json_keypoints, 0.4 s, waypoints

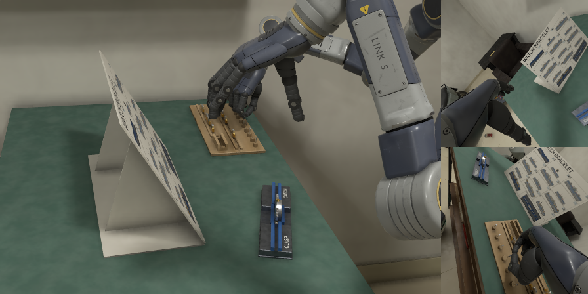R 521 -328 50, 3 -2 -100, 47 88 0, 0, tips 18 39 106, 20 51 107, 6 44 68, -10 41 61, -21 40 55. L 437 321 342, 0 0 -100, -100 0 0, 96, tips 15 12 123, 21 -106 124, 4 -106 125, -13 -107 122, -28 -104 102. Base. Camera 370 1132 676, 13 -89 -44, -99 -16 3
{"right": {"points": [517.8, -325.7, 170.2, 516.8, -336.9, 50.3, 526.2, -319.3, 50.2], "thumb": [17.8, 38.6, 105.7], "index": [19.9, 51.2, 107.5], "middle": [6.2, 44.1, 68.1], "ring": [-9.5, 40.9, 61.1], "little": [-21.2, 40.4, 54.7]}, "left": {"points": [437.1, 320.7, 461.6, 379.3, 320.5, 341.5, 495.3, 320.5, 341.7], "thumb": [15.0, 12.0, 123.1], "index": [21.1, -105.7, 124.2], "middle": [4.0, -106.2, 125.3], "ring": [-12.5, -106.9, 121.5], "little": [-28.1, -104.4, 102.2]}, "base": [0.0, 0.0, 0.000]}

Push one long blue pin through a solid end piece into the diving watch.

{"right": {"points": [506.1, -281.2, 209.3, 504.2, -291.6, 89.3, 514.5, -274.5, 89.4], "thumb": [18.3, 41.5, 104.7], "index": [20.3, 48.0, 105.6], "middle": [6.2, 44.2, 68.1], "ring": [-9.6, 41.1, 61.6], "little": [-21.0, 40.4, 54.5]}, "left": {"points": [436.9, 320.7, 461.6, 379.2, 320.6, 341.5, 495.2, 320.5, 341.8]}, "base": [0.1, 0.0, 0.000]}
